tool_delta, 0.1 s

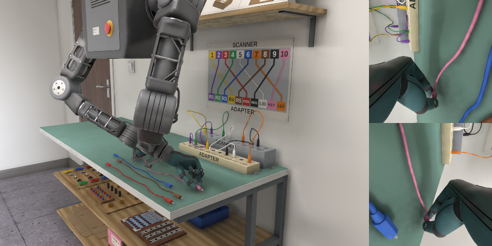R 43 423 1001, 44 61 -66, 84 0 55, 0, tips 15 35 124, 16 57 126, 7 43 71, -10 40 62. L -204 422 1331, -46 61 65, -82 -2 -57, 0, tips 15 -35 124, 16 -57 126, 6 -44 69, -10 -41 61. Base. Camera 444, 0 20 98, 100 0 0

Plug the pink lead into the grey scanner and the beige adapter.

R486522481500513502500t500506498i501494498m500500498r500500498 L495479465501514504501t501494498i501506498m500500497r500500498 B500500500
